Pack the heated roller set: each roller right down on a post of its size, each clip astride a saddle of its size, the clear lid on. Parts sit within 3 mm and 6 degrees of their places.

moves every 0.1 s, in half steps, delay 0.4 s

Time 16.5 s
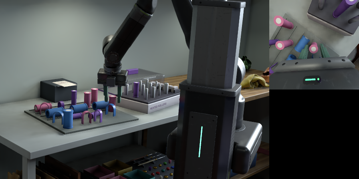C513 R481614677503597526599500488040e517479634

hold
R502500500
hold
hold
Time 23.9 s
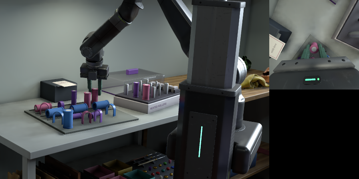C513 R460614703502596526599500489028e508490647

R511478506
R524456514
R544446528
R562446539
R574450545
R577456547
R577460549
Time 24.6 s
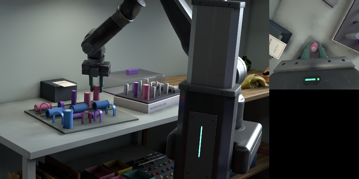C513 R464608705502596526599501489028e514485647

R579462550
R579462550
R579462550
R579464550500500498500
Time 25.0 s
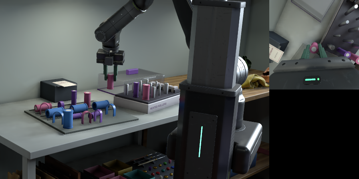C513 R480598715502597526599501489028e526478650

R579466548
R577470547
R572476544
R552490531
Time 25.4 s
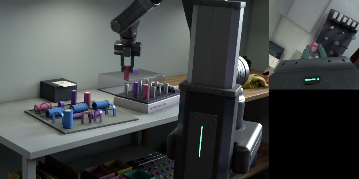C513 R497589726502597526599501489028e537474653

R530502517
R513512506
R504514501
R500508498
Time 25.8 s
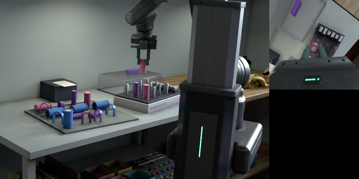C513 R513584736503597526599500489028e544472656

hold
hold
R503510496
R503522496500498502500
